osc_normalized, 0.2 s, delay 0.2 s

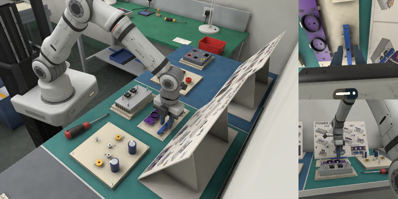R 636 -18 28, -1 0 -100, 97 -24 -1, 26. Camera 790 -610 671, -28 71 -65, 92 39 3

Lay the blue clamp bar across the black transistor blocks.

[0.000, 0.000, 0.000, 0.000, 0.000, 0.000, 0.87]
